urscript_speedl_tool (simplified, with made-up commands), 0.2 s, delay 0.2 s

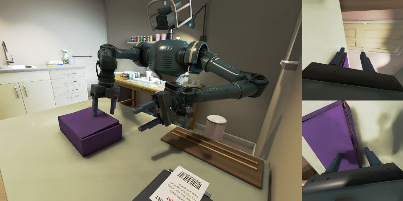R -195 258 567, -11 99 -12, 69 16 71, 70. L -26 201 397, -80 21 -56, -30 -95 7, 49. Base. Camera 342, 1 32 95, 100 -4 0

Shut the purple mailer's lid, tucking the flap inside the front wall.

right: speedl(in_tool([0.003, 0.003, 0.031, 0.00, 0.00, 0.00]), a=5)
right: rq_move(92)
left: speedl(in_tool([0.248, -0.042, -0.059, 0.03, 0.14, -0.35]), a=5)
left: rq_move(171)
set_base([0.000, 0.000, 0.00])
